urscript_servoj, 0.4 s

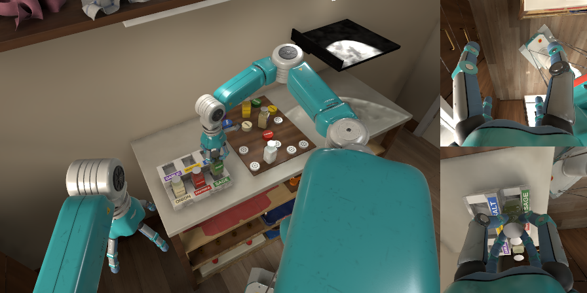R joints 86 71 -80 114 -83 82 154, 429 -273 913, -1 -1 -100, 6 100 -1, 27, tips 0 -20 122, 20 0 122, 0 20 122, -21 0 123. L joints 111 50 -76 93 -65 97 -22, 445 126 1088, 0 0 -100, 0 -100 0, 126, tips 0 73 123, 73 0 123, 0 -73 123, -73 0 123. Torso joints 384. Base. Camera 153 285 1659, 28 -60 -75, -93 -36 -5
servoj([1.5015, 1.2353, -1.3925, 1.9815, -1.4521, 1.4267, 2.6826]) # right
rq_move(200) # right
set_thumb([0.000, -0.020, 0.122]) # right
set_index([0.020, 0.000, 0.122]) # right
set_middle([0.000, 0.020, 0.122]) # right
set_ring([-0.021, 0.000, 0.123]) # right
servoj([1.9366, 0.8683, -1.3261, 1.6186, -1.1380, 1.6851, -0.3799]) # left
rq_move(0) # left
set_thumb([0.000, 0.073, 0.123]) # left
set_index([0.073, 0.000, 0.123]) # left
set_middle([0.000, -0.073, 0.123]) # left
set_ring([-0.073, 0.000, 0.123]) # left
set_torso([0.384])
set_base([0.000, 0.000, 0.0000])

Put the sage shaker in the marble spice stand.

servoj([1.4753, 1.2254, -1.4054, 1.9814, -1.4807, 1.4023, 2.7131]) # right
rq_move(230) # right
set_thumb([0.000, 0.002, 0.110]) # right
set_index([-0.011, 0.002, 0.102]) # right
set_middle([0.000, -0.011, 0.102]) # right
set_ring([0.010, 0.002, 0.103]) # right
